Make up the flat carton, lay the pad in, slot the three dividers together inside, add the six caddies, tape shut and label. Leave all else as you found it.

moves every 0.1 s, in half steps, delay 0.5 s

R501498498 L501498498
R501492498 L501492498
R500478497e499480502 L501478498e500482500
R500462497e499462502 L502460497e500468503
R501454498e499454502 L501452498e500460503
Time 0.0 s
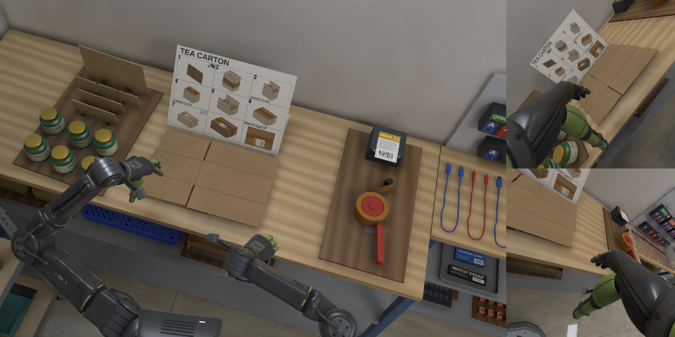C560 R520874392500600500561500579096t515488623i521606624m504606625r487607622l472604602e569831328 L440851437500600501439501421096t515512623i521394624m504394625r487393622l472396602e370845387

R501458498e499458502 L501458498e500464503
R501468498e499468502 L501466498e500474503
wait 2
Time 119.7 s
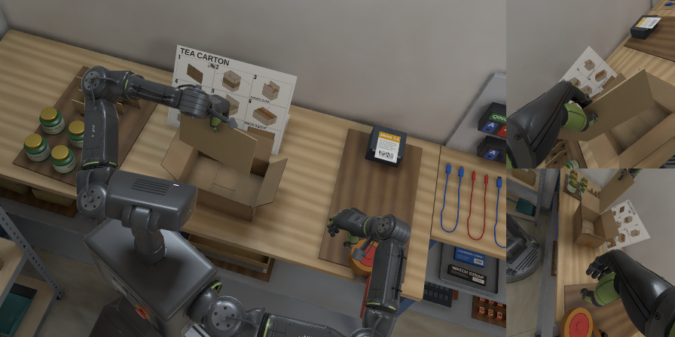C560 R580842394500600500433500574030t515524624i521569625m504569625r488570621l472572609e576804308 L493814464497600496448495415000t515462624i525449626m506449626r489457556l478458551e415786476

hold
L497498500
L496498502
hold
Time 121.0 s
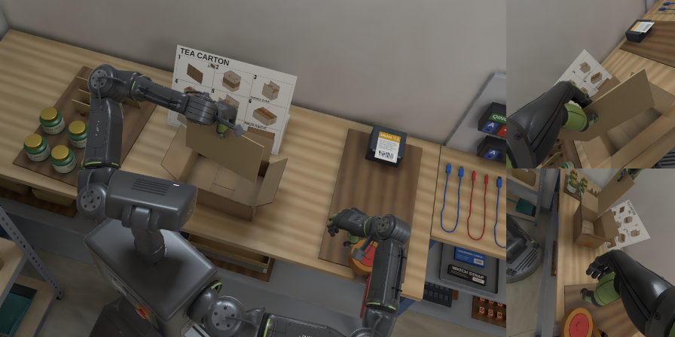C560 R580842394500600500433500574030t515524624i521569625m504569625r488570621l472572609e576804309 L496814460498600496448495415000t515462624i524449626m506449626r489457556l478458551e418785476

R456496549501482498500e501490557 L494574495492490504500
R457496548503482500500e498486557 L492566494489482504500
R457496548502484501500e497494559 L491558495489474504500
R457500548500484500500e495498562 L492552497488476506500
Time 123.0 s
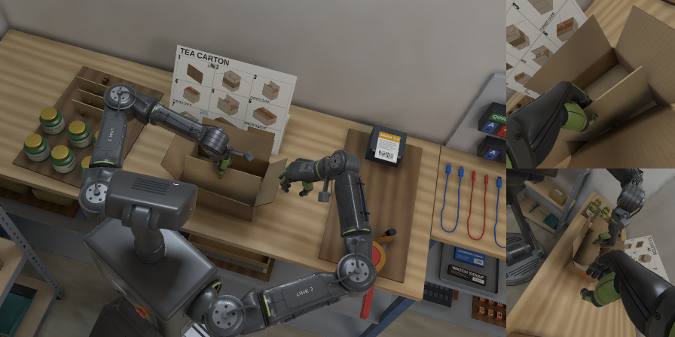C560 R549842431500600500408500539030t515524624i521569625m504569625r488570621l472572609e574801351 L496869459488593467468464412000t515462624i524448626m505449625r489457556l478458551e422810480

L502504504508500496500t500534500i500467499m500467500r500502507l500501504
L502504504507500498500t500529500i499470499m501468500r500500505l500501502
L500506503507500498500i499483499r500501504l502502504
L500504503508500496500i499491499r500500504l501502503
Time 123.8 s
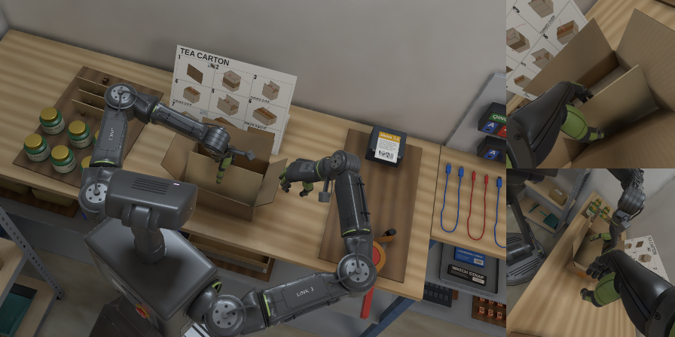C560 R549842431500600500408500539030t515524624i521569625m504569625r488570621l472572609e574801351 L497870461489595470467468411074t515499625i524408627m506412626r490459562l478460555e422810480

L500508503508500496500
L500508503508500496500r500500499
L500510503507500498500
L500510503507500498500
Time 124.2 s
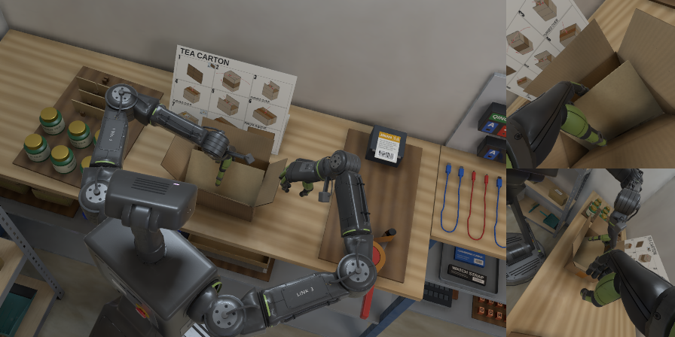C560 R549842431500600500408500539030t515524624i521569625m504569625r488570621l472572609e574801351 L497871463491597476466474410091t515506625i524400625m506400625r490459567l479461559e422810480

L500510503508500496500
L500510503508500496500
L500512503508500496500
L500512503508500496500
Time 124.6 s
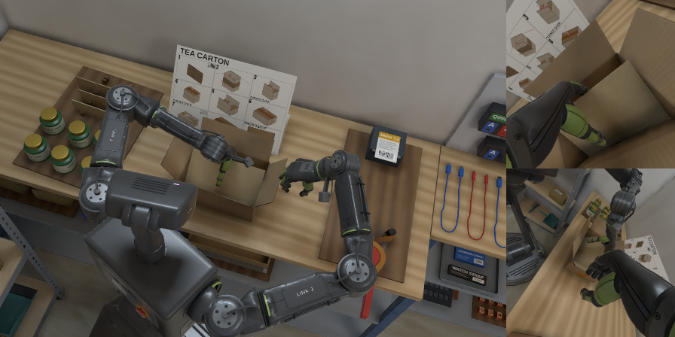C560 R549842431500600500408500539030t515524624i521569625m504569625r488570621l472572609e574801351 L498873464493598481466480408091t515506625i524399625m506400625r490460567l478461559e423811480

L500512503507500498500
L502514501507500498500
L500514500510500497500
L499514502510500497500
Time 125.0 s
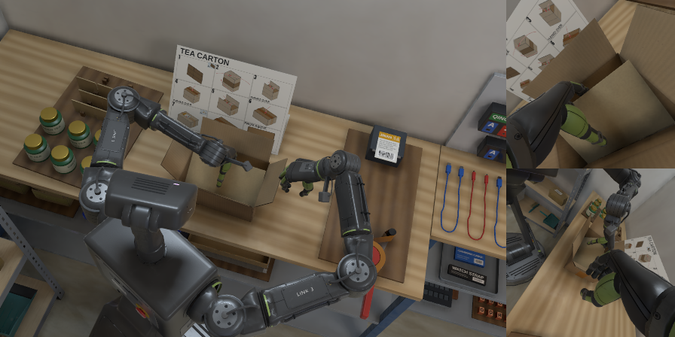C560 R549842431500600500408500539030t515524624i521569625m504569625r488570621l472572609e574801351 L498876465495599486465485407091t515506625i524399625m506400625r490460566l478461559e423813480

L499516502507500498500
L500516500507500498500
L500510500508500496500
L500482500e502486501
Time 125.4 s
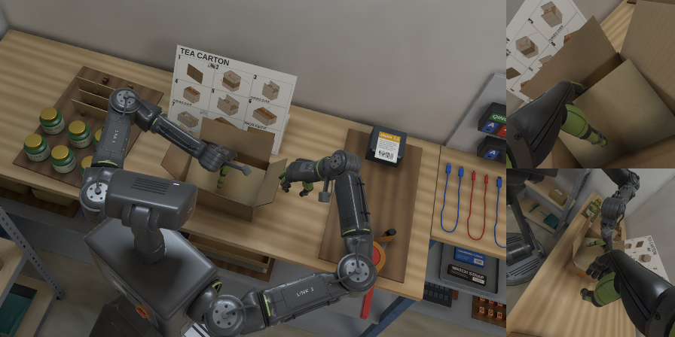C560 R549842431500600500408500539030t515524624i521569625m504569625r488570621l472572609e574801351 L499879466497600492465491407091t515506625i524399625m506400625r490460566l478461559e424815480

L498448499
L498416496
L496400492
L495396486e500444497
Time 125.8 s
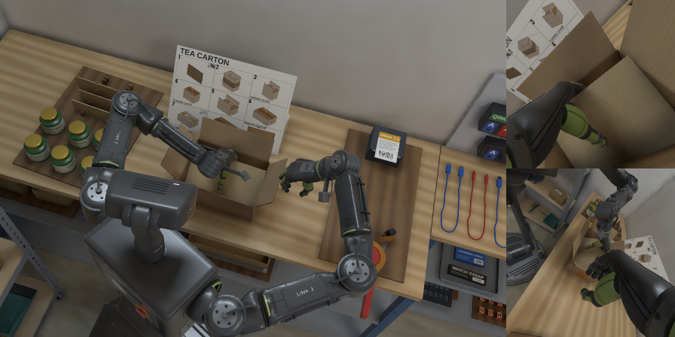C560 R549842431500600500408500539030t515524624i521569625m504569625r488570621l472572609e574801351 L499883467499600498465498406092t515506625i524399625m506400625r490460566l478461559e425817480

L495396483
L495394481
L493398479
L494412482
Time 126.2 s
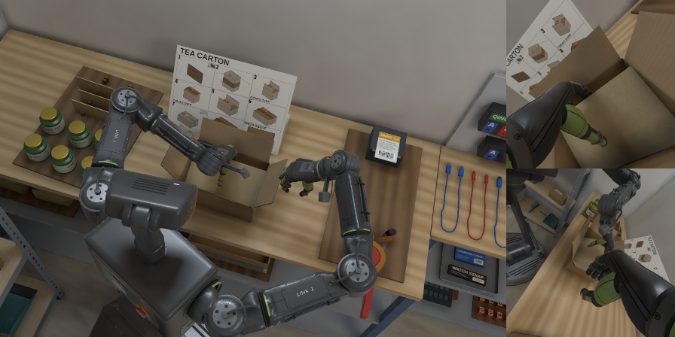C560 R549842431500600500408500539030t515524624i521569625m504569625r488570621l472572609e574801351 L499874467500600500465500406092t515506625i524399625m506400625r490460566l478461559e424812480

L494432485
L496462492
L500486497
hold
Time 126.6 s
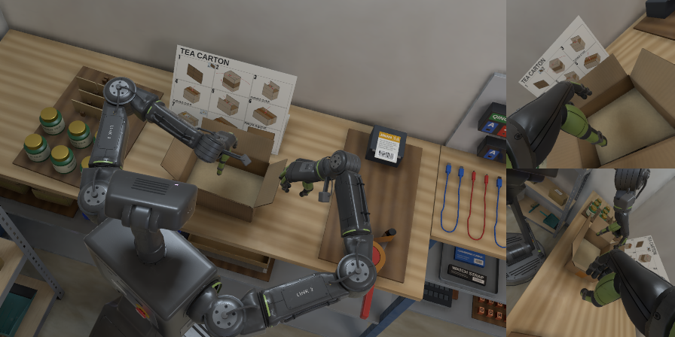C560 R549842431500600500408500539030t515524624i521569625m504569625r488570621l472572609e574801351 L498852464500600500465500406092t515506625i524399625m506400625r490460566l478461559e423801480

L498498499
L493498499t500496500i500506500m500506500
L471498508t500490500i500512500m500512500e469498501
L446498521t500490500i500512500m500512500
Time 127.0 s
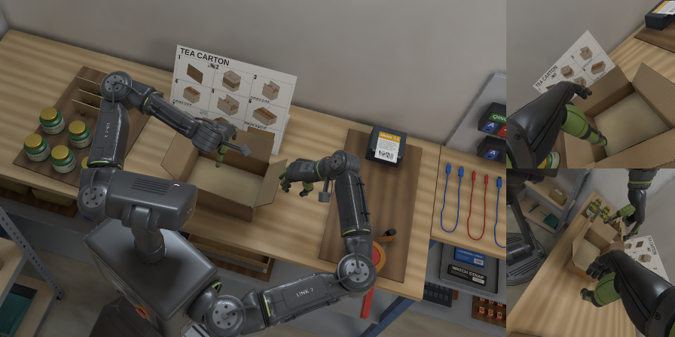C560 R549842431500600500408500539030t515524624i521569625m504569625r488570621l472572609e574801351 L497837462500600500465500406092t515506625i524399625m506400625r490460566l478461559e424794478

L421498532t500491499i500511500m500512500
L407500541t500491499i500512500m500512500
L403498546t500490500i500511500m500511500
L403498549499500502500t500490500i500505500m500505500
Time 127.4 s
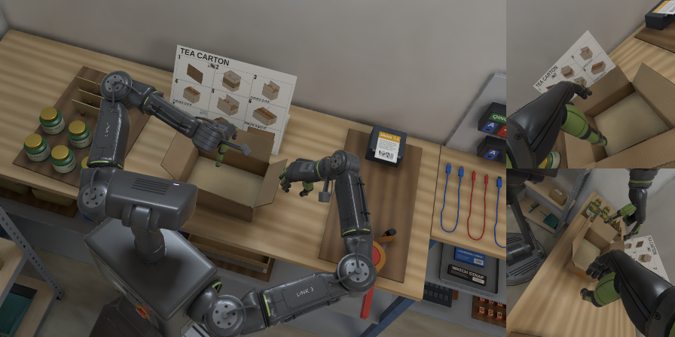C560 R549842431500600500408500539030t515524624i521569625m504569625r488570621l472572609e574801351 L497837462500600500465500406090t515505625i524401625m506401625r490460566l478461559e424794478

L404498552t500496500i500503500m500503500
L402498550t500497500
L397500547500500500500t500500499i500502500m500502500
L395502543t500494499i500504499m500504499r500500498l500500499
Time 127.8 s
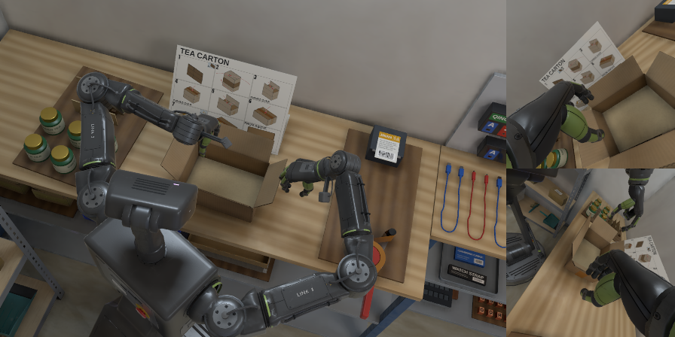C560 R549842431500600500408500539030t515524624i521569625m504569625r488570621l472572609e574801351 L482837468500600500465501406061t515493624i524416625m506417626r490460566l478461559e404797478

L400506543t500498500i500502500m500501500r500500499l501500500
L407510547i500499500m500499500r500500501
L418516555r500500501l500500501e449526439
L430518567500500500500e467522454
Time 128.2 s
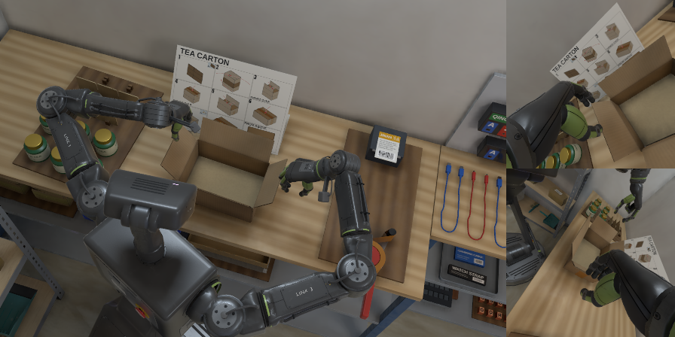C560 R549842431500600500408500539030t515524624i521569625m504569625r488570621l472572609e574801351 L461837480500600500465500406047t515485624i524423625m506423626r490460566l478461559e378804469

L437522577e479514471
L442524584e490504484
L443528585e498504493
L443526585
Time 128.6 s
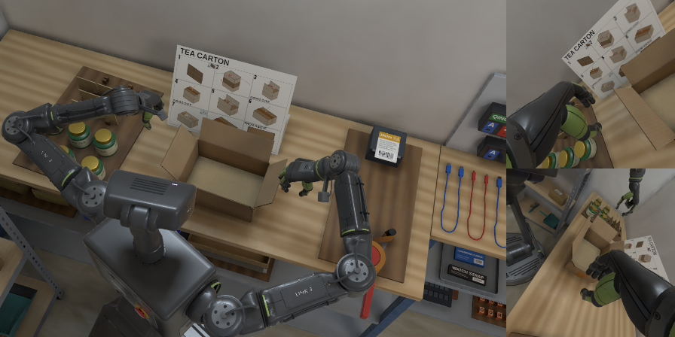C560 R549842431500600500408500539030t515524624i521569625m504569625r488570621l472572609e574801351 L439839490500600500465500406042t515482624i524425625m506425625r490460565l479461559e358811453

L445524586
L445526586
L445524586
L446524585
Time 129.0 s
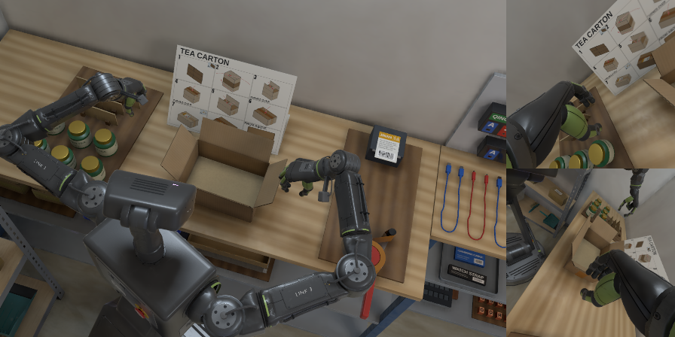C560 R549842431500600500408500539030t515524624i521569625m504569625r488570621l472572609e574802351 L425844507500600500465500406044t515483624i524423625m506424625r490460566l478461560e353815446

L446524585
L446528585
L448538579
L453550567
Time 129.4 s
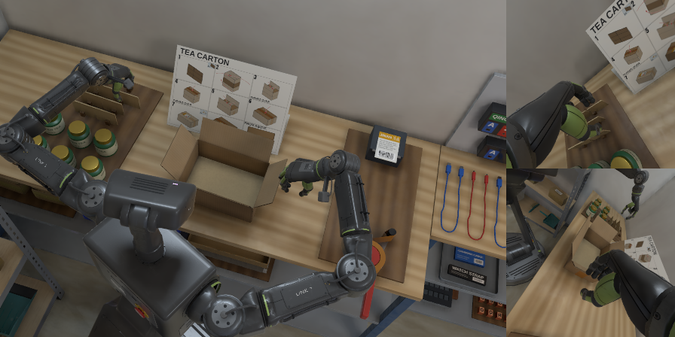C560 R549842431500600500408500539030t515524624i521569625m504569625r488570621l472572609e574801351 L412850526500600500465500406044t515483624i524423625m506424625r490460566l478461560e354814447

L460556548
L472550529
L489530511
L499508502
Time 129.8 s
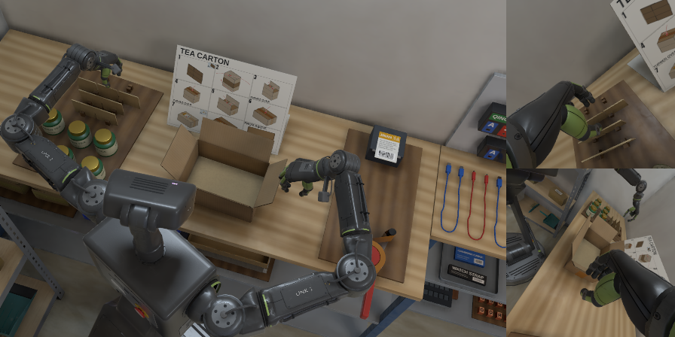C560 R549842431500600500408500539030t515524624i521569625m504569625r488570621l472572609e574801351 L399856545500600500465500406044t515483624i524423625m506424625r490460566l478461560e359812454

L502496497
hold
hold
hold
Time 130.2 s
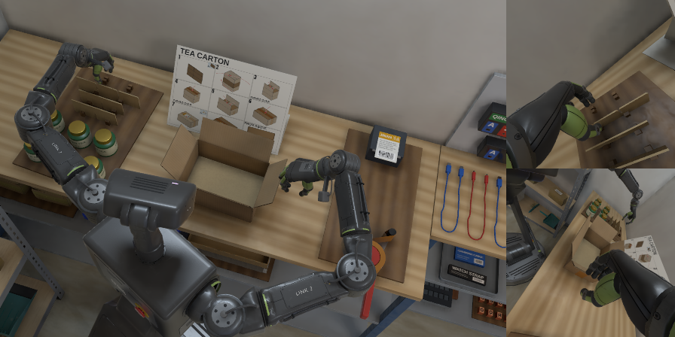C560 R549842431500600500408500539030t515524624i521569625m504569625r488570621l472572609e575801351 L390868557500600500465500406044t515483624i524423625m506424625r490460566l478461560e366811461

L504496495
L507496495
L504496495
hold
